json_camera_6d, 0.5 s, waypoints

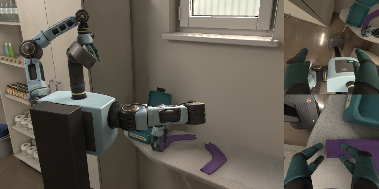R 95 292 1470, 4 94 35, 47 -33 82, 42, tips 19 -29 131, 19 29 131, -19 29 131, -19 -29 131. L -298 -190 1401, 3 94 34, 93 10 -36, 112, tips 19 66 131, 19 -66 131, -19 -66 131, -19 66 131. Base. Camera 1679, -3 -94 -34
{"right": {"position": [0.095, 0.292, 1.470], "rotation": [-0.882, -0.129, 0.454, 0.470, -0.327, 0.820], "gripper": 0.042, "thumb": [0.019, -0.029, 0.131], "index": [0.019, 0.029, 0.131], "middle": [-0.019, 0.029, 0.131], "ring": [-0.019, -0.029, 0.131]}, "left": {"position": [-0.298, -0.190, 1.401], "rotation": [0.377, -0.322, 0.869, 0.926, 0.099, -0.365], "gripper": 0.112, "thumb": [0.019, 0.066, 0.131], "index": [0.019, -0.066, 0.131], "middle": [-0.019, -0.066, 0.131], "ring": [-0.019, 0.066, 0.131]}, "base": [0.000, 0.000, 0.000]}

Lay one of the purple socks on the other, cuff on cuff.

{"right": {"position": [0.096, 0.303, 1.474], "rotation": [-0.882, -0.130, 0.453, 0.469, -0.329, 0.820], "gripper": 0.042, "thumb": [0.019, -0.029, 0.131], "index": [0.019, 0.029, 0.131], "middle": [-0.019, 0.029, 0.131], "ring": [-0.019, -0.029, 0.131]}, "left": {"position": [-0.299, -0.190, 1.401], "rotation": [0.377, -0.323, 0.868, 0.926, 0.099, -0.365], "gripper": 0.112, "thumb": [0.019, 0.066, 0.131], "index": [0.019, -0.066, 0.131], "middle": [-0.019, -0.066, 0.131], "ring": [-0.019, 0.066, 0.131]}, "base": [0.000, 0.000, 0.000]}
